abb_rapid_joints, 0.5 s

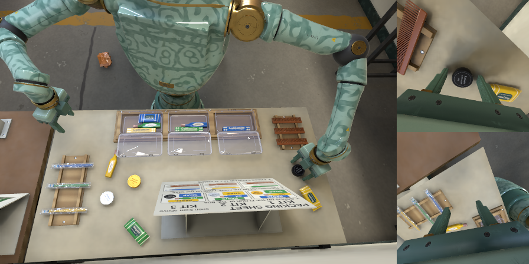R joints 52 60 -49 122 116 -126 7, 396 -290 132, 1 0 -100, -100 0 -1, 60. L joints 22 90 -52 88 113 -59 -42, 326 576 8, 6 -7 -100, 79 61 0, 68. Torso joints 353. Base. Camera 703 200 883, -45 -4 -89, -21 98 6
T_ROB_R: MoveAbsJ [51.8,59.5,-49.5,121.6,116.2,-125.7,6.7], vmax, fine, tool0;
T_ROB_R: g_MoveTo 60.0;
T_ROB_L: MoveAbsJ [22.2,89.8,-52.3,88.2,112.5,-59.2,-41.9], vmax, fine, tool0;
T_ROB_L: g_MoveTo 67.6;
Set_torso [353.2];
Set_base [0.0,0.0,0.0];

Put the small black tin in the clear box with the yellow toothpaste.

T_ROB_L: MoveAbsJ [22.2,89.8,-52.4,88.0,112.6,-59.1,-42.1], vmax, fine, tool0;
T_ROB_L: g_MoveTo 36.6;
